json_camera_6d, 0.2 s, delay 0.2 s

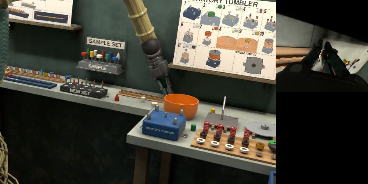R 140 5 1669, 36 92 12, 87 -29 -40, 9. Camera 520, 8 -95 -30
{"arm": {"position": [0.140, 0.005, 1.669], "rotation": [0.331, -0.250, 0.910, 0.871, -0.291, -0.396], "gripper": 0.009}}

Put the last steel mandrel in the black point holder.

{"arm": {"position": [0.137, -0.004, 1.667], "rotation": [0.331, -0.256, 0.908, 0.870, -0.290, -0.399], "gripper": 0.000}}
